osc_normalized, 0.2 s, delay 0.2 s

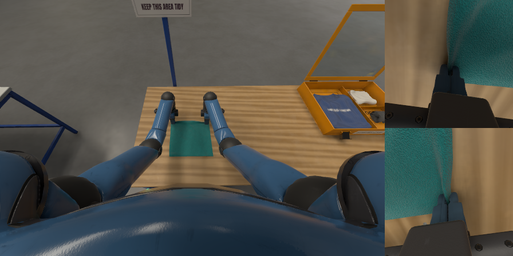R 591 -100 15, -9 0 -100, 100 0 -9, 6. L 592 139 15, -8 0 -100, -100 -2 8, 5. Base. Head 0 60. Camera 95 0 788, 50 0 -87, 0 -100 0

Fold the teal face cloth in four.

[-0.005, -0.003, 0.003, 0.000, 0.000, 0.000, 0.88, -0.004, 0.000, -0.001, -0.001, 0.004, 0.001, 0.87, 0.000, 0.000, 0.000, 0.000, 0.000]
